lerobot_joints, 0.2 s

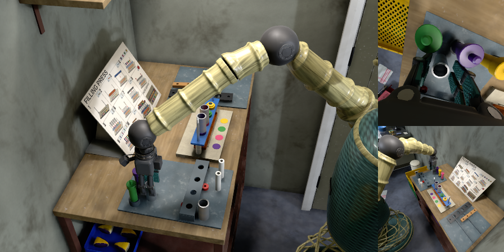R joints 138 -13 28 77 -11 -60 30, 795 150 76, 0 0 -100, 8 -100 0, 50. Torso joints 475. Camera 405 997 1140, 21 -72 -66, -97 -25 -3
{"j1.pos": 137.8, "j2.pos": -12.8, "j3.pos": 27.7, "j4.pos": 77.2, "j5.pos": -10.9, "j6.pos": -60.3, "j7.pos": 29.6, "grip.pos": 44, "t1.pos": 475.2}

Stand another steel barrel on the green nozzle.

{"j1.pos": 137.4, "j2.pos": -12.7, "j3.pos": 27.8, "j4.pos": 77.4, "j5.pos": -11.2, "j6.pos": -59.8, "j7.pos": 29.7, "grip.pos": 44, "t1.pos": 474.7}
